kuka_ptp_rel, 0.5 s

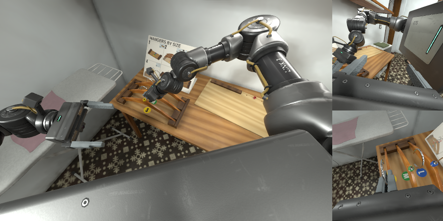R joints 95 22 -109 119 -37 -35 -56, 526 4 189, 47 53 -70, 75 -66 0, 3. L joints 35 63 -31 142 -35 31 -108, 299 131 347, -20 -97 -12, -98 21 -6, 110. Torso joints 784. Base. Camera 118 -15 646, 52 -12 -84, -22 -97 0

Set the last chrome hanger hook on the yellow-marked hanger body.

R: PTP_REL {A1 -1.75, A2 -2.01, A3 0.12, A4 -4.24, A5 1.34, A6 0.86, A7 -2.30}
R: GRIP(0.0)
